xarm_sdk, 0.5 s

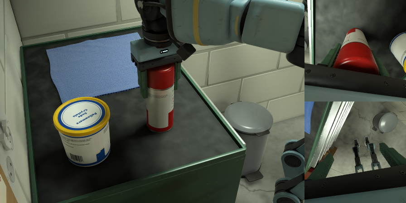R 431 37 224, 0 0 -100, 0 -100 0, 110. L 440 459 111, 0 0 -100, 66 75 0, 65. Camera 186 1011 555, 35 -70 -62, -90 -43 -2
right.set_servo_cartesian([430.9, 36.7, 224.4, -180.0, 0.0, 0.0])
right.set_gripper_position(850)
left.set_servo_cartesian([439.7, 459.0, 111.1, -179.9, 0.0, 138.9])
left.set_gripper_position(506)

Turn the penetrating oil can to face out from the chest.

right.set_servo_cartesian([430.6, 36.5, 224.9, -180.0, 0.0, 0.0])
left.set_servo_cartesian([439.6, 459.0, 111.1, -179.9, 0.1, 138.9])
left.set_gripper_position(661)
